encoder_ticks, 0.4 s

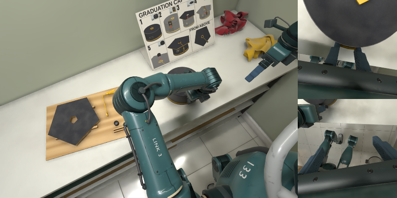R joints 105 57 -78 112 -66 96 -142, 394 -193 251, 1 25 -97, 39 -89 -23, 110. L joints 111 8 -118 98 -83 64 -85, 445 -4 66, 18 3 -98, 16 -99 0, 33. Torso joints 305. Base. Camera 139 246 754, 47 -7 -88, -28 -96 -7
3239,2695,1155,3324,1298,3135,428,110,3305,2137,700,3163,1102,2774,1084,33,305,0,0,2048

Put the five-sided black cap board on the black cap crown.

3239,2696,1155,3324,1298,3135,428,110,3309,2137,703,3164,1105,2777,1084,50,305,0,0,2048
